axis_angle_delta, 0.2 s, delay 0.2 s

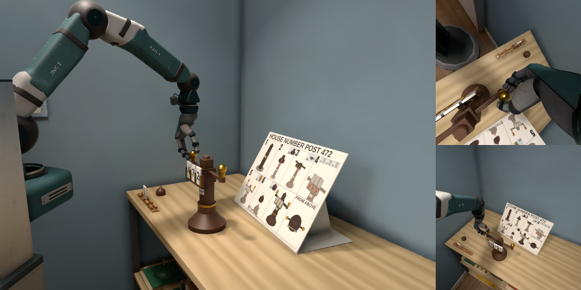R 434 -346 1040, -36 -48 -80, 48 64 -60, 30, tips 15 24 124, 24 69 125, 7 69 125. Base. Camera -612 -610 1278, 97 16 -19, 17 -99 0

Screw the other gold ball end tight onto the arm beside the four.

position: -0.3 0.0 0.0; rotation: 0.00 0.00 1.00 52.7; gripper: 3.0; thumb: 0.0 0.0 0.0; index: 0.0 0.0 0.0; middle: 0.0 0.0 0.0
base: 0.0 0.0 0.0
